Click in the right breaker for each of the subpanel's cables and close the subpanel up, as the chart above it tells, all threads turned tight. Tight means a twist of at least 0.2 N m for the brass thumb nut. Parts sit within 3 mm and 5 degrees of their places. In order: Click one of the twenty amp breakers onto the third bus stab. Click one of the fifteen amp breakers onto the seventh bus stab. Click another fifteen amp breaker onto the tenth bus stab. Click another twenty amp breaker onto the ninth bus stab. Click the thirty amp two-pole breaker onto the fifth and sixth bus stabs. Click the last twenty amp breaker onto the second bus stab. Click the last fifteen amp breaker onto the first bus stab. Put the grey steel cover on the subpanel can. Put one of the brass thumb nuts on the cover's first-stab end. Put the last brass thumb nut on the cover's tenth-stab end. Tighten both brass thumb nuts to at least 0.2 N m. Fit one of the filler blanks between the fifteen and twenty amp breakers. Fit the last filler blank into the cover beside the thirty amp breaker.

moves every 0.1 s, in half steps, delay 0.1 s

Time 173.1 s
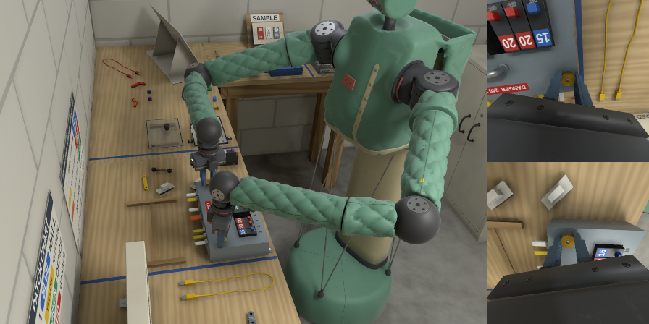C537 R482768571500600500589500546024e467727696 L497768503499600500485500401024e617696462

hold
R502498502500500500500
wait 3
R502498502500498500510 L502498500498498500510
R502498502500494500500 L502498500498496500500
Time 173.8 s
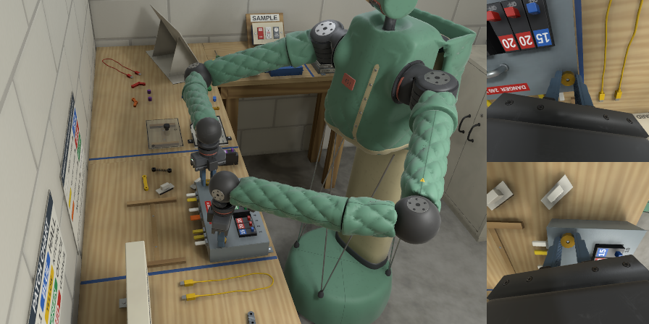C537 R482768571500600500589500546024e467727696 L497768503499600500485500401024e617697462

R503498503500488500500 L502498500498490500500
R504498501500470500500 L502498500500472500500
R504498501500450500500 L502496502500452500500
R502496500500424500500 L502496502500424500500
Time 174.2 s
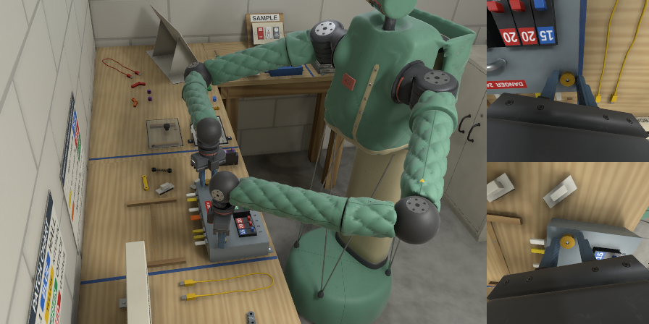C537 R482768572500600500578500562034e467726696 L497768503500600500503500400034e617697462

R502496500500400500500 L502496502500400500500
R502496500500388500500 L502496500500388500500
R502498500500388500500 L502498500500388500500
R502498500500386500500e492476492 L502498500500386500500
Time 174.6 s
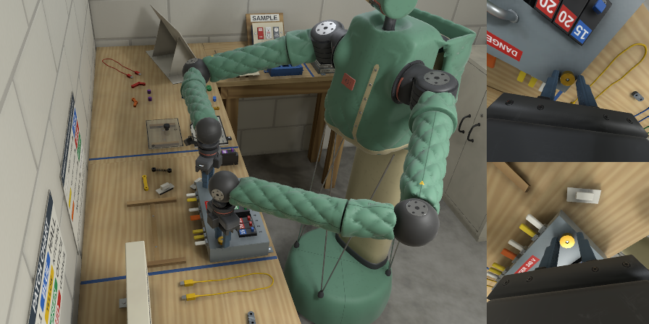C537 R482768572500600500514500599034e465721696 L497768503500600500571500429034e617700462

R502498502500386500500 L502498502500388502500
R502494502500386502500 L502496502500386502500
R502496500500388500500 L502496502502386500500e490514506
R502496500500386500500 L502496500502386500500
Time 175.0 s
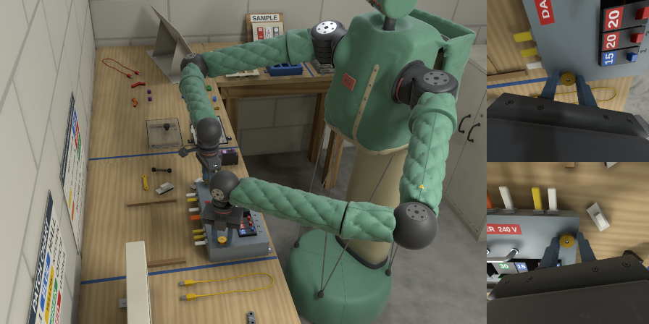C537 R482768572500600500447500585034e464717697 L497768503499600500600501492034e617702463

R502498500500386500500e494478490 L502496500500386500500
R502496500500388500500 L504498501500388500500
R502496500500386500500 L502496500500386502500
R502498500500386500500 L502498500500386500500
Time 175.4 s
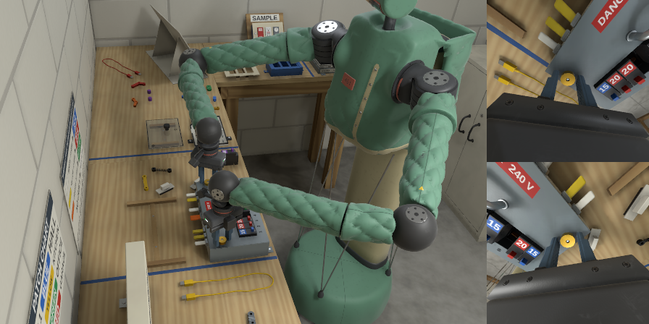C537 R482768572500600500401500510034e462710696 L497767503499600500568501574034e618705463

R502496500500386500500 L502498502502386500500
R502496502500388500500 L502496502502388500500
R502496502500388500500e494478490 L502496500500388500500
R502496500500388500500 L502498500500388500500
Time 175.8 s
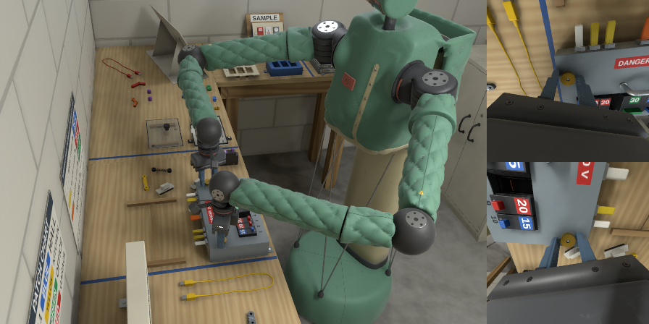C537 R482768572500600500418500442034e462708696 L497767503500600500503500600034e618708464

R502498500500386500500 L502498500500386500500
R502498500500388500500 L502496500500388500500
R502498502500388500500 L502498502500388500500
R502496500500388500500 L502496500500386500500e490520510
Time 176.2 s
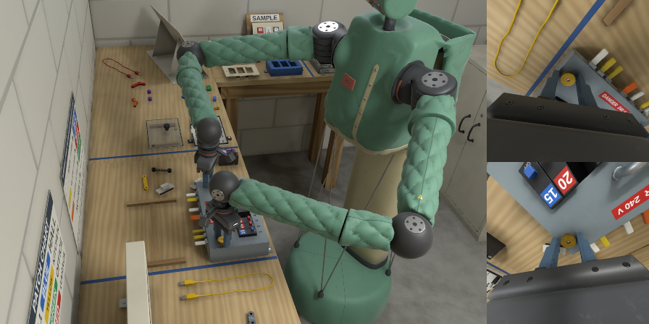C537 R482768572500600500486500401034e461703696 L497768503500600500429500570034e618713465

R502496500500388500500 L502496500500388500500
R502496500500386500500 L502496500500386500500
R502496502500386500500 L503498503500386500500
R502496502500388500500e497482487 L502496500500388500500
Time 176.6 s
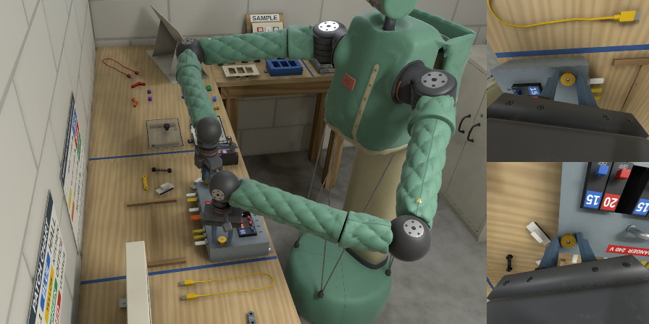C537 R482767572500600500569500427034e460699696 L497767503500600500401500488034e618718466

R502498500500392500486 L502498502500394500486
R502496500500434500500 L502498502500434500500
R504498501500482500500 L502498502500482500500
R502496502500522502493 L502496500500522500500
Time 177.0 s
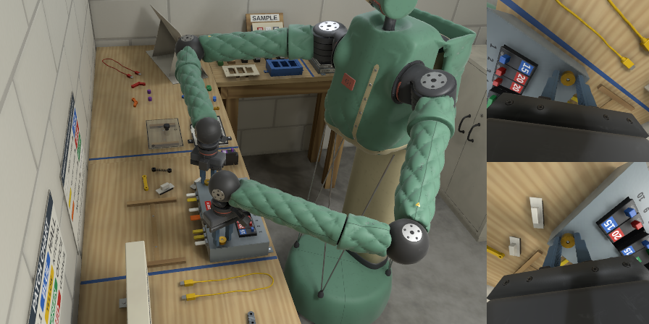C537 R482768572500600500595500469025e460697695 L497767503500600500418500442025e618721467

R502496500500548502500 L502496500500548502500
R502496500500578500500 L502496500500578500500
R502496500500600500500 L502496500498600500493
R502496502500612500500 L502496500498612500504
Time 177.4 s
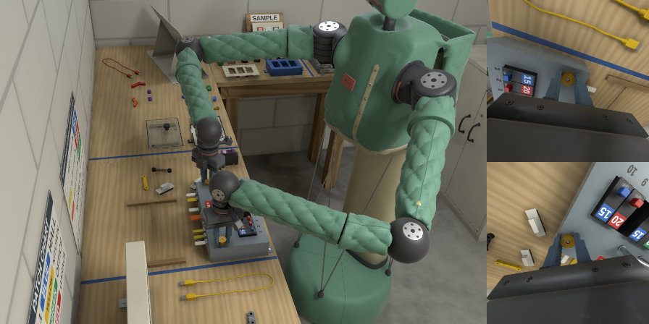C537 R482768572500600500575500433024e460698695 L497767503500600500402500480025e618719466

R502496502500614500500e502516490 L502496500498614500500
R502496502500612500500 L502496500498612500500
R502496502500614500500 L502496500498614500500e488476497
R502496502500616500500 L502496500498616500500
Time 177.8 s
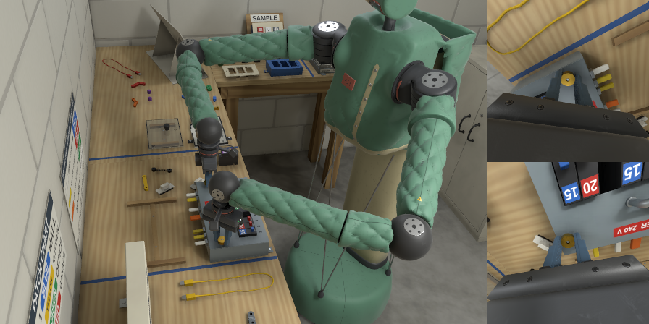C537 R483768571500600500493500400024e461702696 L497768503500600500424500565024e618713465

R502496502500614500500 L502496500498614502500
R501496504498614500500 L502496500498612502500
R501496504498614500500 L502496500498614500500
R501496504500614500500e504518493 L502496500498614500500
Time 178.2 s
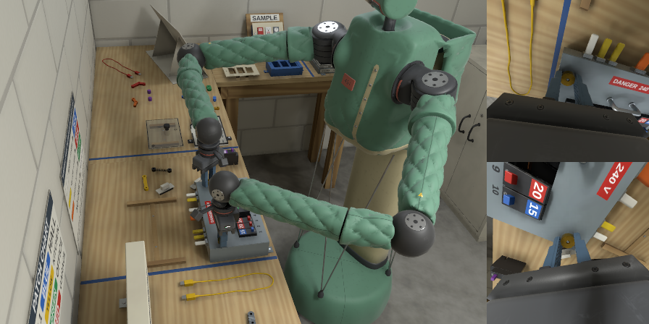C537 R482768571500600499423499437024e461707696 L497768503499600500495500600024e618709464

R501496504500614500500 L502496500498612500500
R501496504500612498500 L504496501498612502500
R503498505500614498500 L502496500498616502500
R503498505500612498500 L502496500498612500500
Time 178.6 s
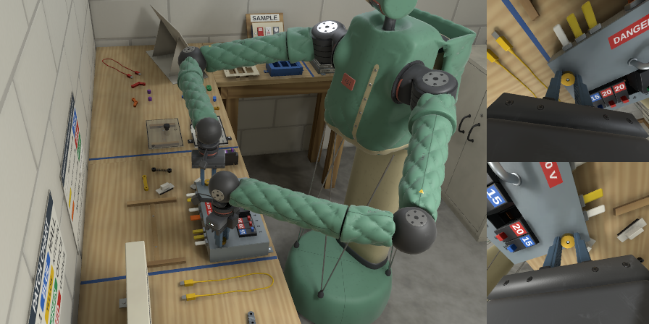C537 R482768571500600499400500503024e462709696 L497768503499600501562500579024e618707463

R503498505500612498500 L502496500498610500500
R503498505500612498500 L502496500498612502500
R503498505500612498500e506524491 L502498500498612502500e485484503
R503498505500612498500 L502498500498612502500
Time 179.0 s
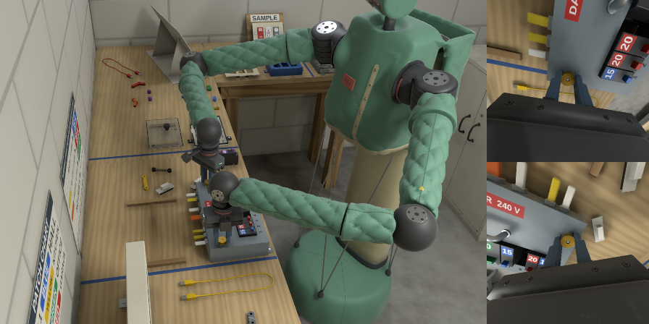C537 R482768571499600500441500581024e464715697 L497768503500600501600500500024e617702463

R503498505500612498500 L502498500498612502500
R503498503500616498500 L502498500498616502500
R505498503500614500500 L502498500498614502500
R505498503500614500500e508528492 L502498500498614502500
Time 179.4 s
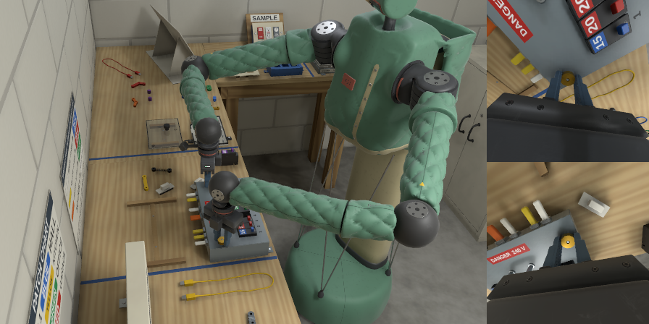C537 R482768571500600500518500598024e465721696 L497768503499600501569501428024e617699462

R503498503500612500500 L502498500498612500500
R503498503500612500500 L502498500498612500500
R503498503498604500500 L502498500498604500500
R503498503498570500500 L502498500498570502500
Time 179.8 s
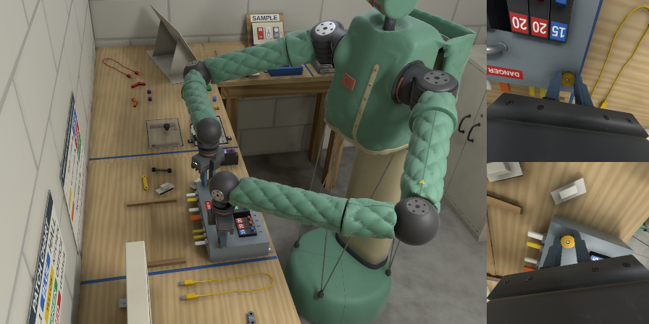C537 R482768572500600500582500557024e467726696 L497768503500600501498501400024e617697462

hold
hold
L502498500498500500500
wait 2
R502498502500500500500
hold
